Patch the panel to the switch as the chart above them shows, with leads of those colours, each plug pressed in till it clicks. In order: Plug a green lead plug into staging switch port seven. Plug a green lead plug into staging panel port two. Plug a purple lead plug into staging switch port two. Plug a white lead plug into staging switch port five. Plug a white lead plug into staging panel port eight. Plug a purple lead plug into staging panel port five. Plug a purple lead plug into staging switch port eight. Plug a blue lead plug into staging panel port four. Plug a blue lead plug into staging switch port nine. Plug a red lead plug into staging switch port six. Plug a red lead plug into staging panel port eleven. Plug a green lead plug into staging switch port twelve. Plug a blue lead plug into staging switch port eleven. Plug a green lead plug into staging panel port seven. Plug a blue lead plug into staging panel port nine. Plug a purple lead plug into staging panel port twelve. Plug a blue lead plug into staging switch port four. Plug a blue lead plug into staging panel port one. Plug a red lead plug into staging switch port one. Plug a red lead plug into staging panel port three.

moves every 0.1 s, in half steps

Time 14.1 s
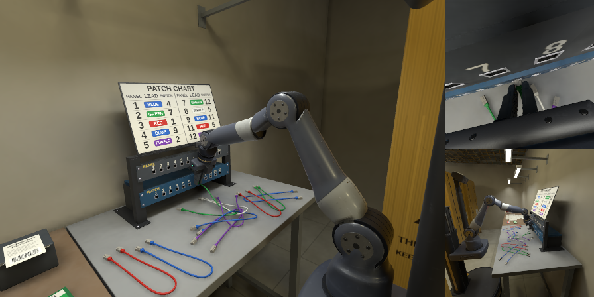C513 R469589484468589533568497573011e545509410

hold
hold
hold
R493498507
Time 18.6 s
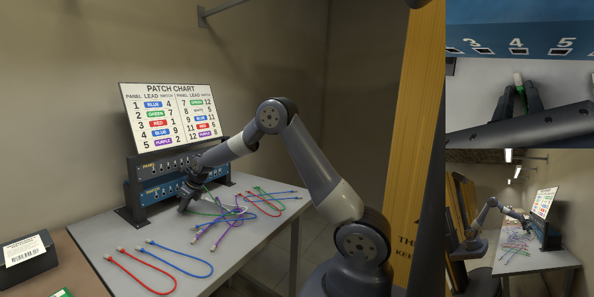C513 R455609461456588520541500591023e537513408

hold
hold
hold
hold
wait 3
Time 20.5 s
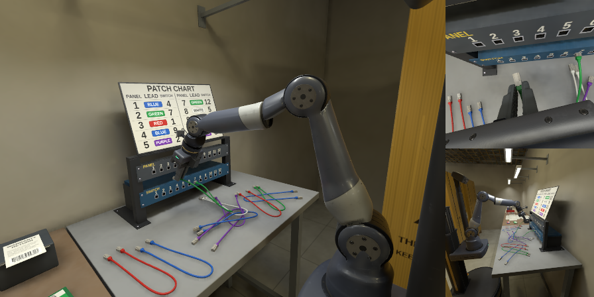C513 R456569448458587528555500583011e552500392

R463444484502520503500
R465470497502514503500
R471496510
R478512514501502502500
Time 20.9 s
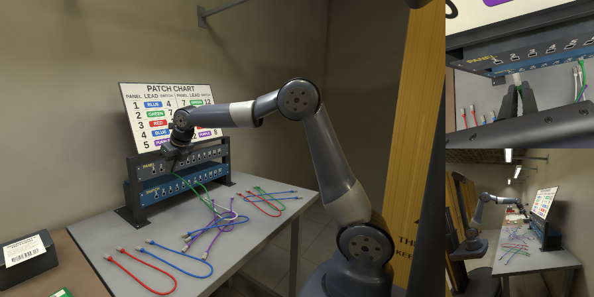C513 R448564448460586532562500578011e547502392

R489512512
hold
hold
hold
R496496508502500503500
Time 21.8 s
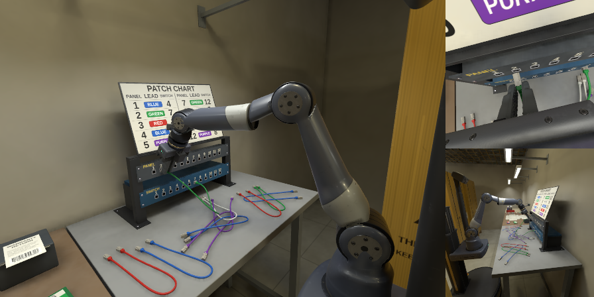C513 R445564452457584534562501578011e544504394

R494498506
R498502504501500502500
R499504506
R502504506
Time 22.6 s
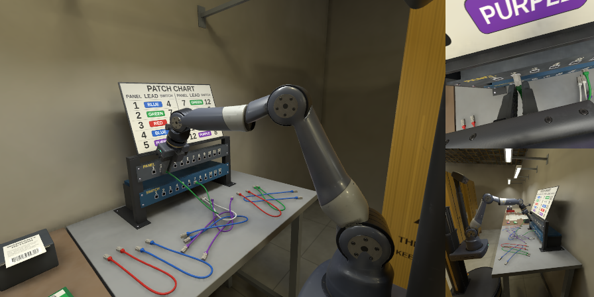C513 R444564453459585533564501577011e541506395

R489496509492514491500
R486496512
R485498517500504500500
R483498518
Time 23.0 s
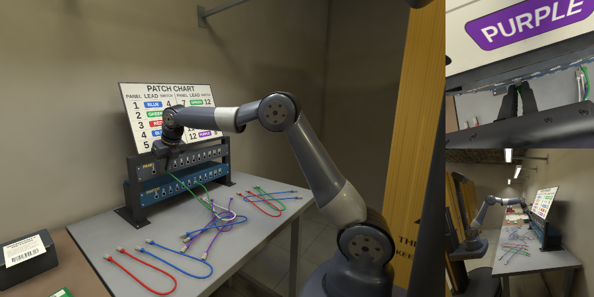C513 R442564455466589532569501572011e536510398

R485498517
hold
hold
R494498509
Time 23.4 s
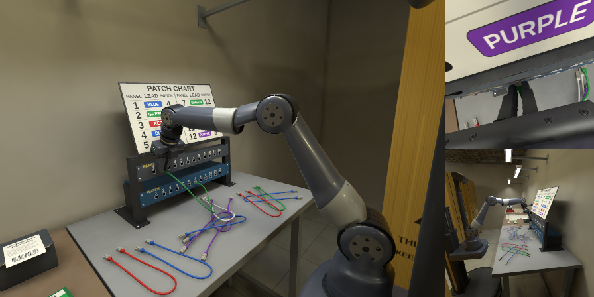C513 R441564455467589531569500572011e535511399

R499500503
hold
R499498503
hold
hold
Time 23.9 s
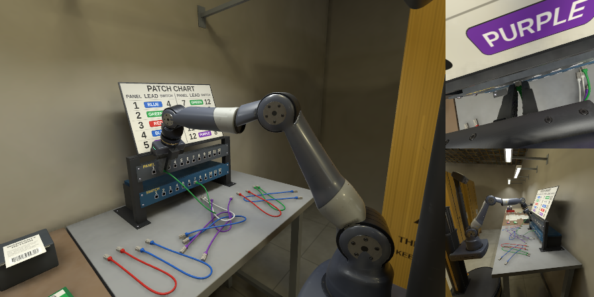C513 R441564455465588532569501572011e536509398

R499498503501500502510
R499498503501500502509
R501500502
hold
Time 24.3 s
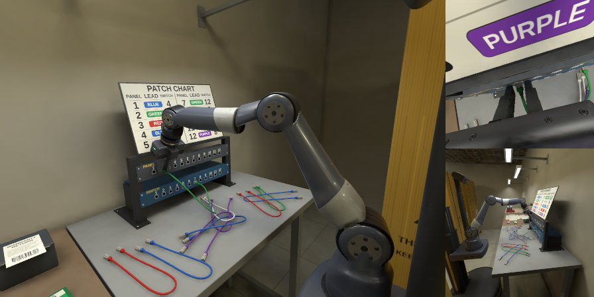C513 R441564455465588532569501572020e536509398

R508488497
R515468490
R528454489500506500496
R545454499500516500500
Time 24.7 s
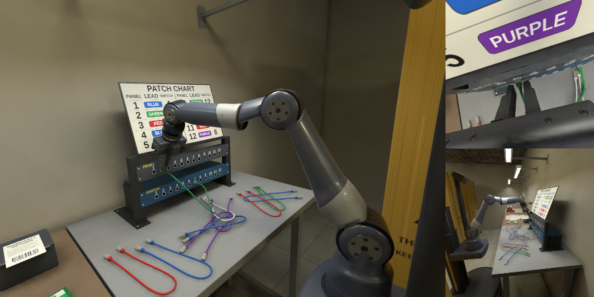C513 R444559454466588533570501571016e539507396

R556468513501526502494
R561488527503534501500
R562502536503536501500
R561512539503538501500
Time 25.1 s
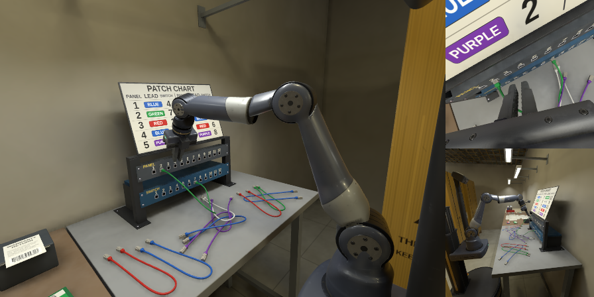C513 R456555459474587542585500553009e546503394

R562522536503538501500
R562532536503538501500
R562544536503538501491
R561554534503536501500
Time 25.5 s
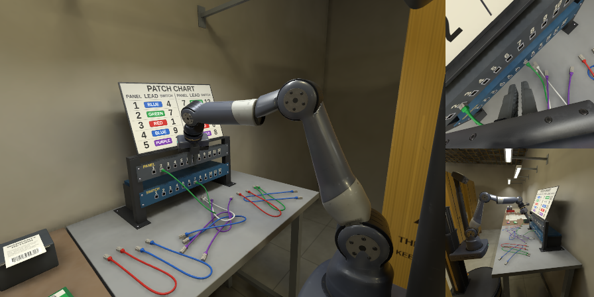C513 R469562467486586549596500527007e549502395

R564564535503536501500
R561570534503536501500
R556576530502534499500
R544572524502526499500
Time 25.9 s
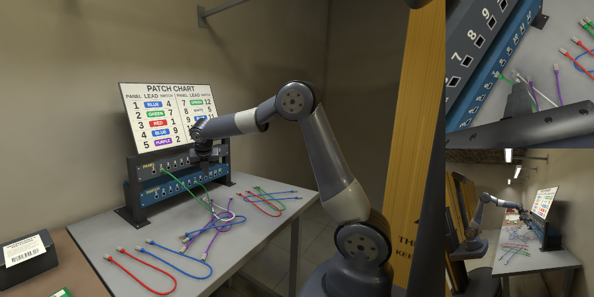C513 R482578474500585552600500500000e548503398

R532570515502518499500
R516566506500510500500
R508562502
R504552499
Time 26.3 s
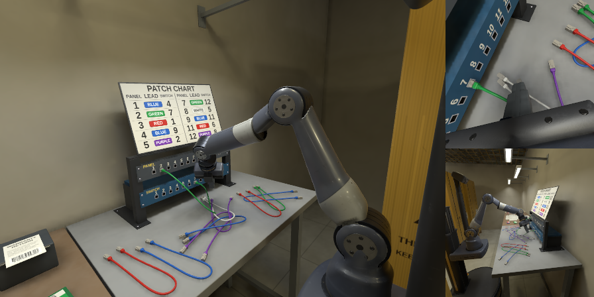C513 R486593477505585552600500491000e544506402

R502536499
hold
R502502499
hold
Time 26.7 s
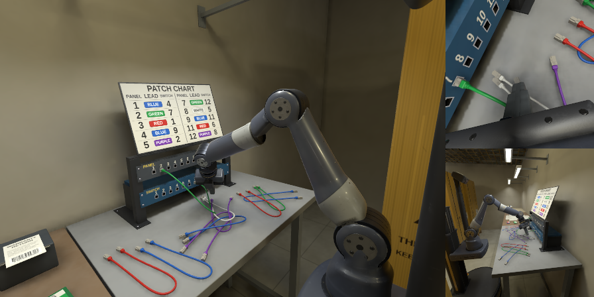C513 R486598477505585553600500491000e543507403

hold
R501504502501494497520
R499514503501488497500
R501520504501482494500
R501522504500480493500
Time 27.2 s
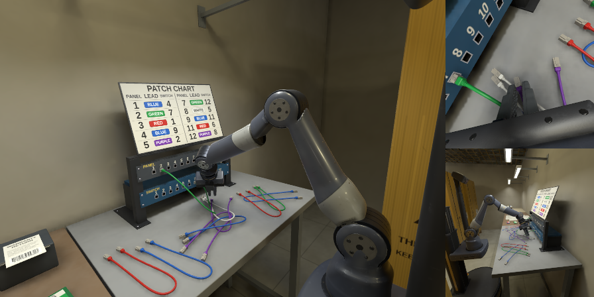C513 R486601477503585553600497499017e542508404

R497524502499486496500
R494522502502494499500
R498520501502498499500
R502520499
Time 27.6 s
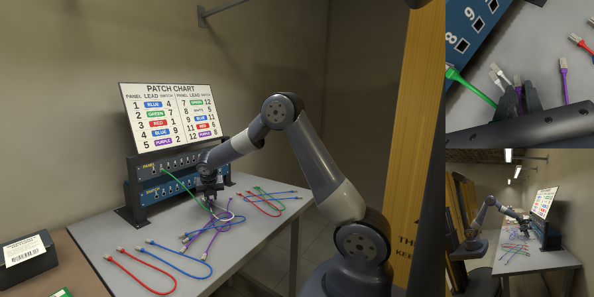C513 R485606478501584554600495506020e540510405

R503512501
hold
hold
hold
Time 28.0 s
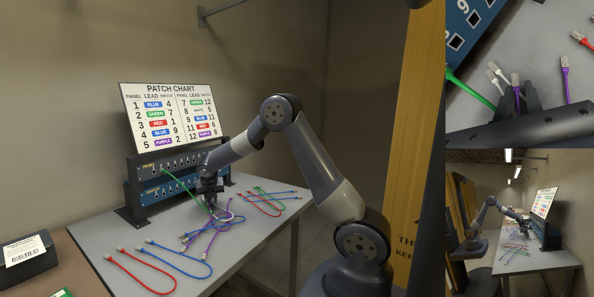C513 R485607478501584554600495506020e540510406

hold
hold
R502498503506498501500
R501498509513498501500
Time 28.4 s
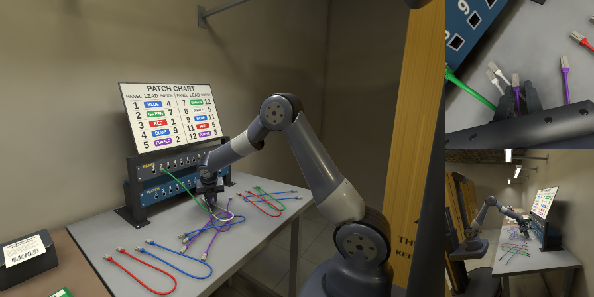C513 R485607478501583555600495506020e540510405

R499498510513500501500
R500496507513500501500
R501496504
R501498502
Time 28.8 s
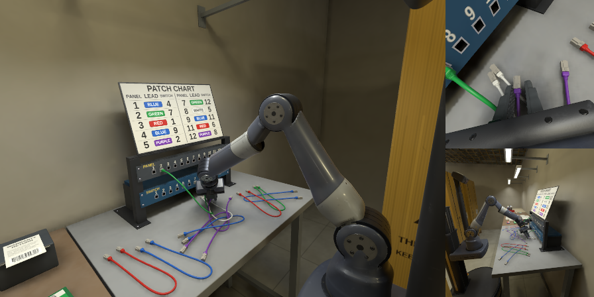C513 R485607480500578562600495506020e539510405

hold
hold
hold
R501498504504500499500
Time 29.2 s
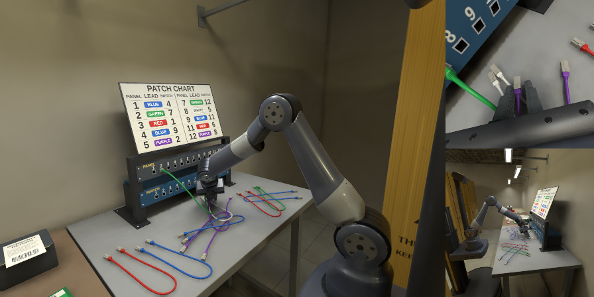C513 R485607480500578562600495506020e539510405

R501498509507500500480
hold
hold
hold
hold
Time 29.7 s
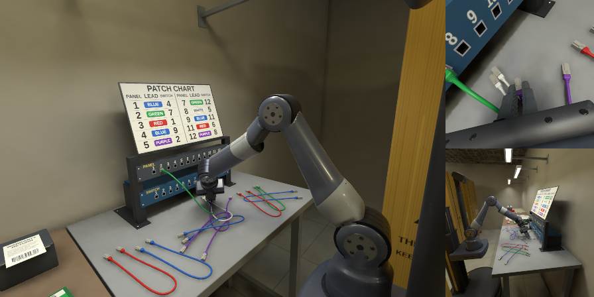C513 R485607481500576565600495506011e539511405

hold
R504478495499494503500
R508456490501490504500
R510440486499486506500
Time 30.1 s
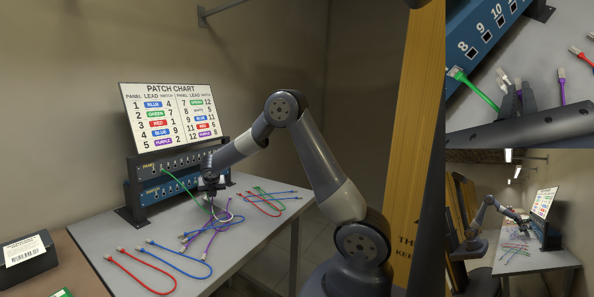C513 R486601480495576565599497511011e542508403

R510432482499484506500
R509430477498482504500
R506434470496478505500
R501442458498472504500
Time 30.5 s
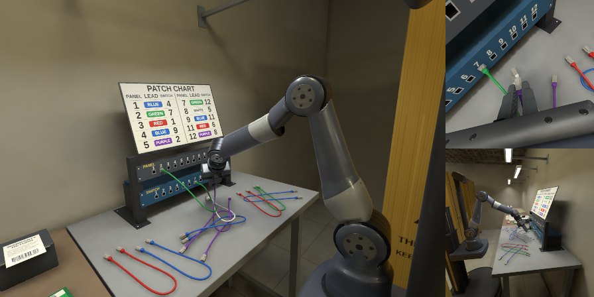C513 R487586474482577561596501527011e554500395

R496452450498468501500
R491460446497464499500
R489464443497464499500
R488466438497464499500
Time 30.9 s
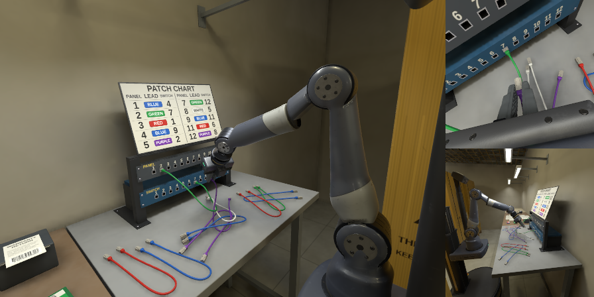C513 R485578462467578554586501552011e564496387

R484468439499464498500
R473470441500462500500
R463476440498464501500
R454482441497466499500
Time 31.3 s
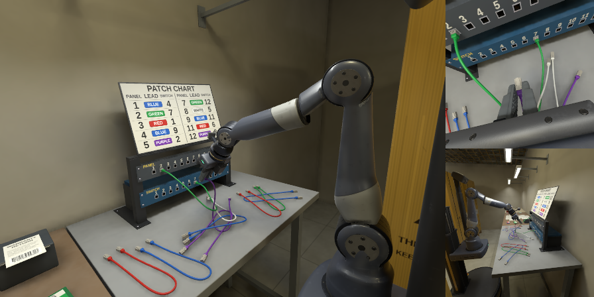C513 R478572448454578542569501573011e570494382

R448484443500468500500
R443490449501470502500
R440496456501474502500
R439510469502482506500
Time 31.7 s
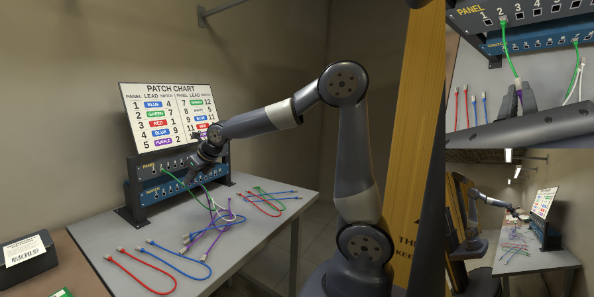C513 R465570437445577533552501586011e567495382

R436524482504490509500
R438536497505500511500
R444544510505506511500
R460548524507510510500
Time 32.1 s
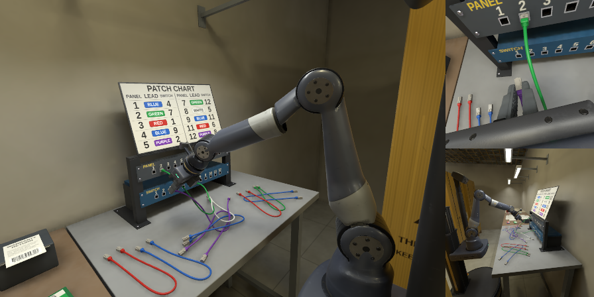C513 R452579438440572536552501585011e556498386

R472550538507514510500
R481544544505516508500
R485534543504514507500
R488524539503512505500
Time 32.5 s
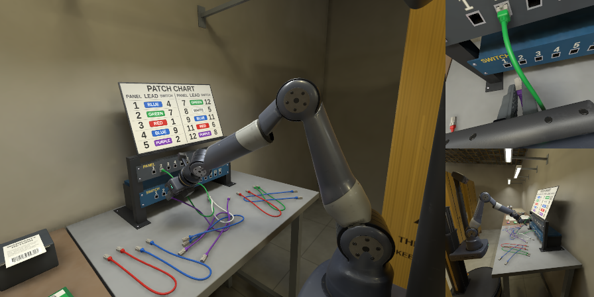C513 R447588447441567545561501579011e546502391

R488516537502508503500
R495506522501504502500
R501500509
R503498501
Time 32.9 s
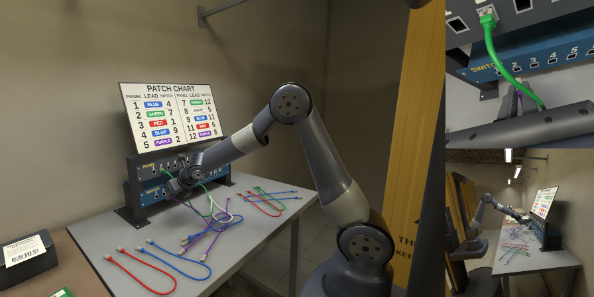C513 R446589451441566547563501577011e543504393

hold
hold
R497498502500498500500
R492496505502494499500
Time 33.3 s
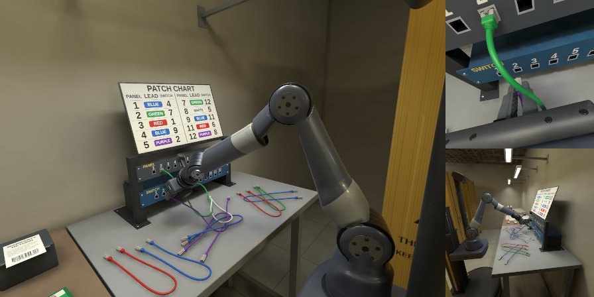C513 R445589451441566547563501578011e543505393

R489494509
R490494511
R492496510
R494498506
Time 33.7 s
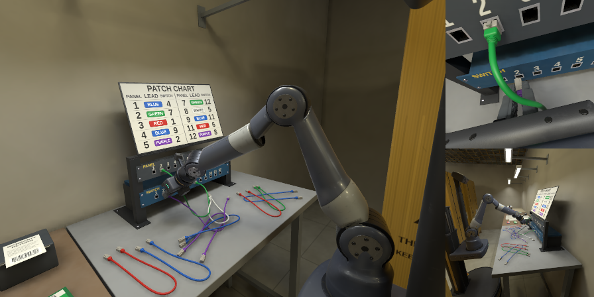C513 R443589453440566546561500579011e541506394

R498502504
R499506503
R503504505
R507500507
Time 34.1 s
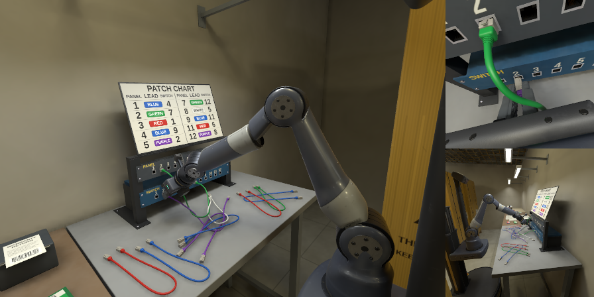C513 R443590454440566546561500579011e541506395

R504498507498504497500
R497496502496508493500
R491494501492510491500
R486494504492510491500
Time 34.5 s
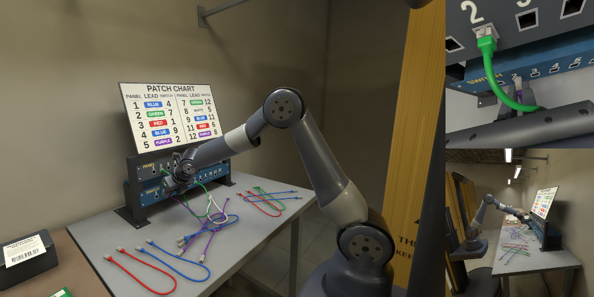C513 R442589455448571547566500575011e539507395

R487496506495506496500
hold
hold
R494498502
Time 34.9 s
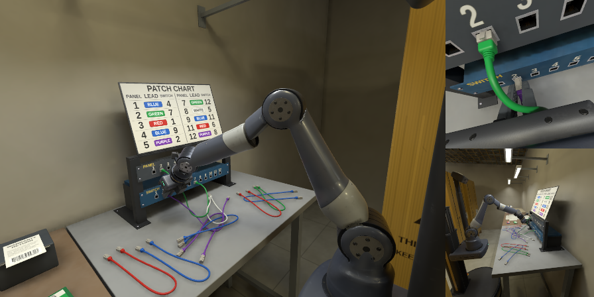C513 R442589454449573547568500573011e538507395

R499496498
R508498490505494504500
R516498485508488509500
R518498483508488509500
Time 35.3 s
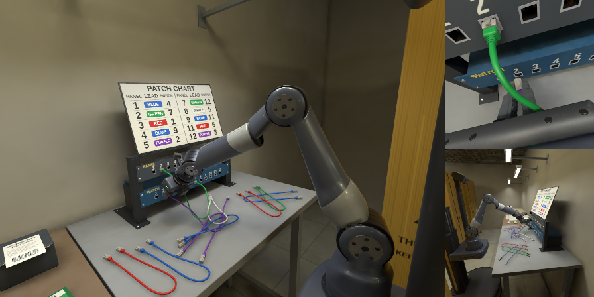C513 R444589452444568547564500577011e541506394

R514498488504490507500
R503500498502494503500
R494498506
R494498506
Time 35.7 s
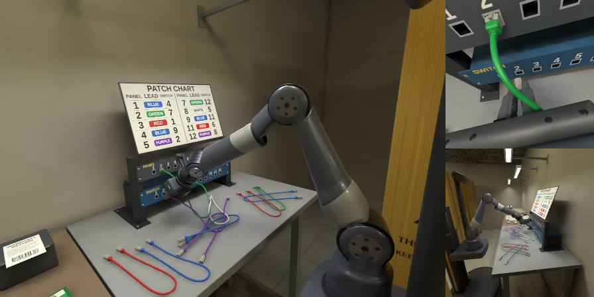C513 R444589452440566546561500579011e542505394

hold
hold
hold
R498498504
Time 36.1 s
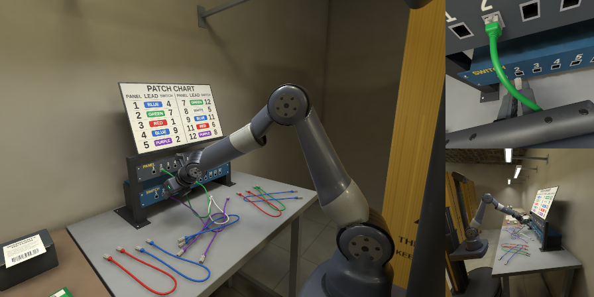C513 R444589452440566546561500579011e542505394

R494498506499500503500
R493498507
R494498509
R496504505
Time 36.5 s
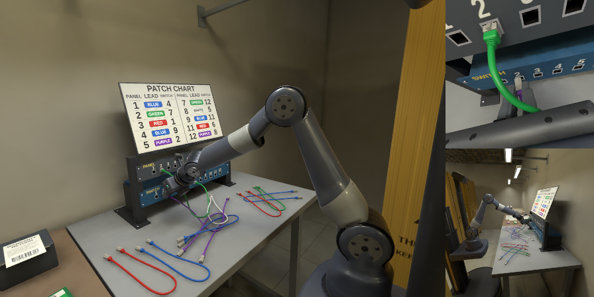C513 R442589454440565546561501579011e541506395

R499508503
R506506506
R508500509499502498500
R503498508495504496500
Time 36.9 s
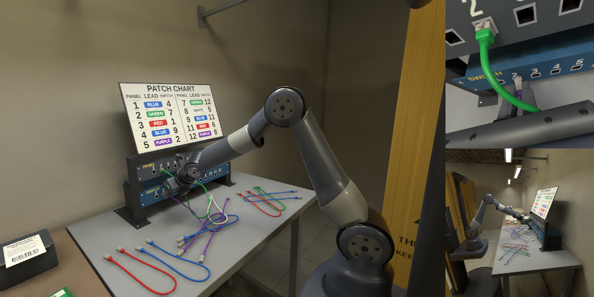C513 R442590455440566546561501579011e540506396

R496498505494508494500
R493496504493512493500
R492496505492512491500
R492496505496508493500
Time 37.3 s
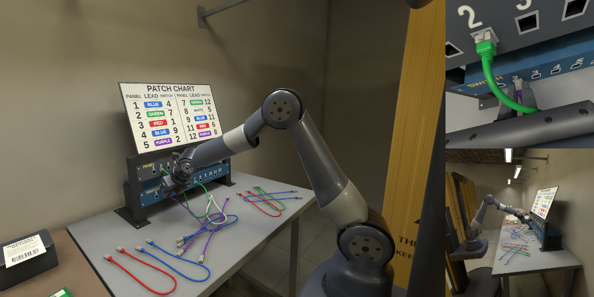C513 R441589455447571546567501574011e539507396

hold
hold
R496498505499500498510
R496498505499500498506
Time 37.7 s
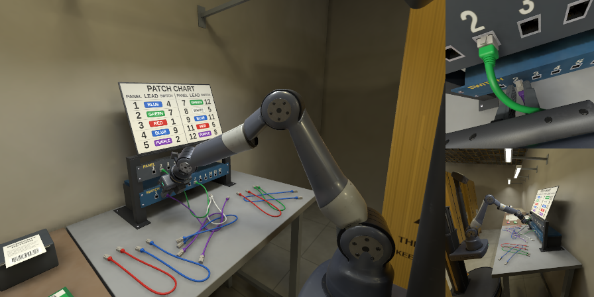C513 R441589455448572547568501574020e538508396

hold
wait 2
R500500500
R503500498
R507502496499502498500
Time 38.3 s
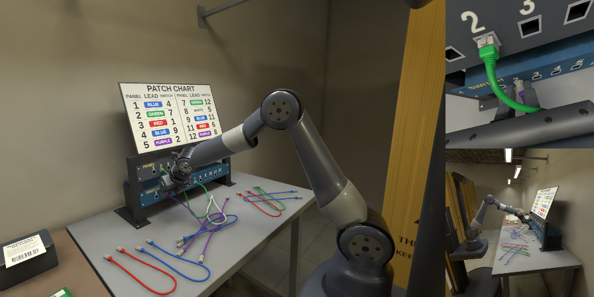C513 R441589455448572547568501574017e538508396

R510504493501502497500
R510504493
R508502495
hold
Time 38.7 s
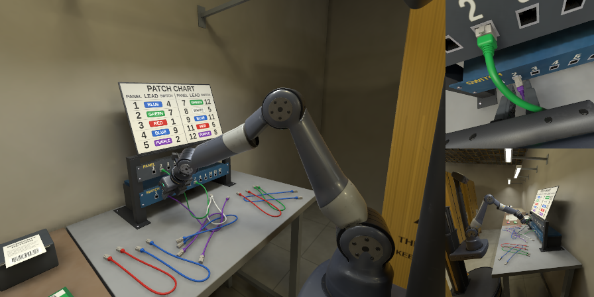C513 R443590454449572548568500573017e539507395

hold
R502498499500500500483
hold
hold
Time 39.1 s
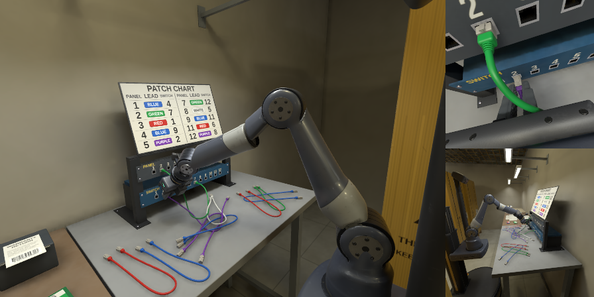C513 R443590454450572548569500573011e539507395

hold
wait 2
R498498504
R494498509
R487498513
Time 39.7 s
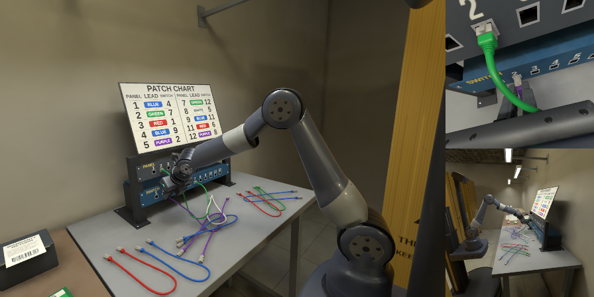C513 R442590454450572548568500573011e538507395

R483498518
R482500519
R480500520
hold
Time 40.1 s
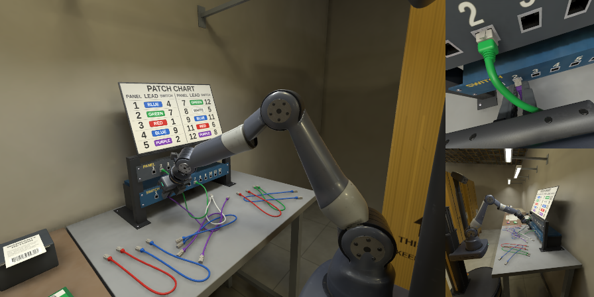C513 R442590455450573547569500573011e537508396

hold
R490500511
R496500505
hold
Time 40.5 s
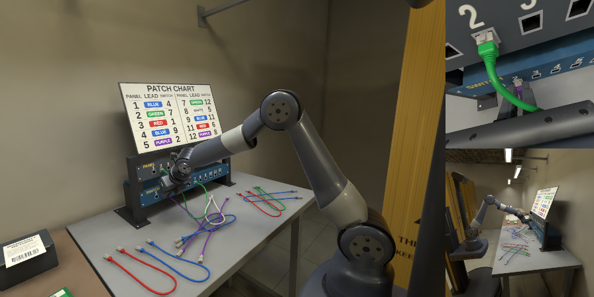C513 R441590455450572548569500573011e537508396

R496500505
hold
hold
R496500505500500500510
R496500505500500500507
